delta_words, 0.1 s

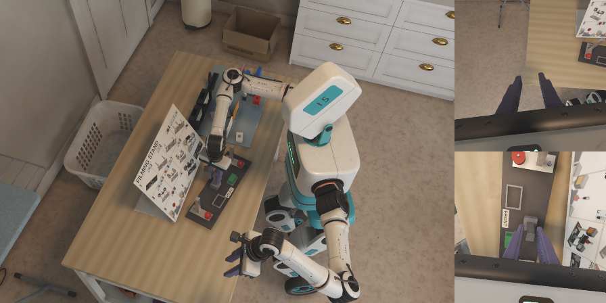R -25 1693 1007, 0 100 0, -88 0 48, 28. L 29 1400 500, -43 90 4, 11 1 99, 39. Base. Camera 1780, 1 83 56, 100 -2 0

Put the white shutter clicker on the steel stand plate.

R up 2 L right 0 B500500500
